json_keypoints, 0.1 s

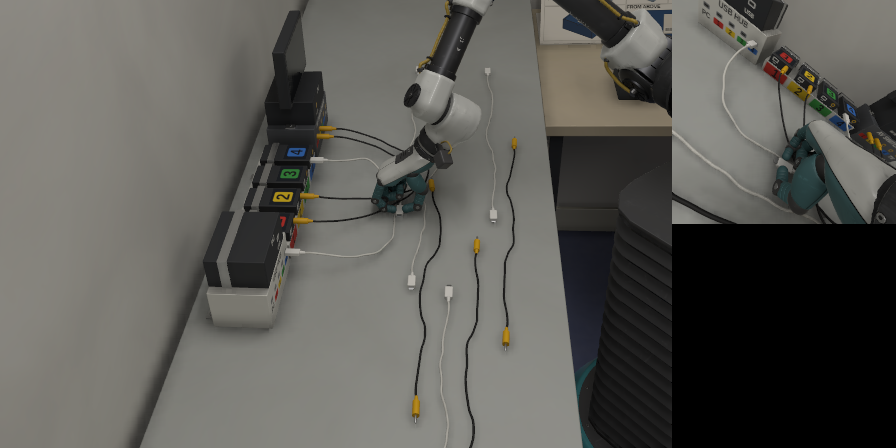R 499 -368 849, 4 4 -100, 76 -64 0, 2, tips 18 34 106, 18 58 108, 6 43 66, -10 40 59, -21 40 54. Base. Camera 1213 666 1815, -38 -69 -62, -84 54 -8
{"arm": {"points": [494.5, -372.6, 969.1, 490.3, -360.6, 849.2, 507.2, -374.8, 849.2], "thumb": [17.6, 33.5, 106.4], "index": [18.3, 57.8, 108.2], "middle": [6.0, 43.4, 66.4], "ring": [-9.6, 39.9, 59.0], "little": [-21.1, 39.6, 53.6]}, "base": [0.0, 0.0, 0.000]}

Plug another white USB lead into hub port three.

{"arm": {"points": [493.7, -369.2, 970.2, 490.2, -357.7, 850.4, 505.5, -370.6, 850.4], "thumb": [17.9, 39.5, 103.4], "index": [19.5, 51.7, 105.1], "middle": [6.0, 43.4, 64.4], "ring": [-9.7, 41.0, 57.7], "little": [-21.2, 40.3, 52.3]}}
